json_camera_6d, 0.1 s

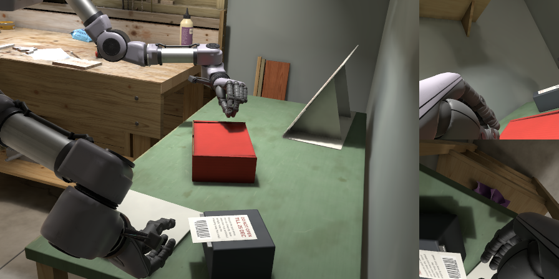R -71 161 700, 48 -23 85, -17 92 34, 20, tips 15 30 124, 22 65 125, 5 64 125, -11 40 66, -27 37 60. L 56 -77 1174, 6 92 -40, -47 37 80, 0, tips 15 -42 123, 21 -54 125, 5 -49 125, -11 -41 61, -27 -39 55. Base. Camera 515, 5 -92 -39
{"right": {"position": [-0.071, 0.161, 0.700], "rotation": [0.859, 0.313, -0.404, -0.175, 0.923, 0.344], "gripper": 0.020, "thumb": [0.015, 0.030, 0.124], "index": [0.022, 0.065, 0.125], "middle": [0.005, 0.064, 0.125], "ring": [-0.011, 0.040, 0.066], "little": [-0.027, 0.037, 0.060]}, "left": {"position": [0.056, -0.077, 1.174], "rotation": [-0.880, -0.141, -0.454, -0.472, 0.374, 0.799], "gripper": 0.000, "thumb": [0.015, -0.042, 0.123], "index": [0.021, -0.054, 0.125], "middle": [0.005, -0.049, 0.125], "ring": [-0.011, -0.041, 0.061], "little": [-0.027, -0.039, 0.055]}, "base": [0.000, 0.000, 0.000]}

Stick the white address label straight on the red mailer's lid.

{"right": {"position": [-0.063, 0.163, 0.706], "rotation": [0.863, 0.288, -0.416, -0.140, 0.926, 0.351], "gripper": 0.020, "thumb": [0.015, 0.030, 0.125], "index": [0.022, 0.065, 0.125], "middle": [0.005, 0.064, 0.125], "ring": [-0.011, 0.041, 0.066], "little": [-0.027, 0.038, 0.061]}, "left": {"position": [0.057, -0.077, 1.174], "rotation": [-0.880, -0.141, -0.454, -0.472, 0.374, 0.798], "gripper": 0.000, "thumb": [0.014, -0.044, 0.123], "index": [0.021, -0.051, 0.125], "middle": [0.005, -0.048, 0.124], "ring": [-0.011, -0.041, 0.062], "little": [-0.027, -0.039, 0.055]}, "base": [0.000, 0.000, 0.000]}
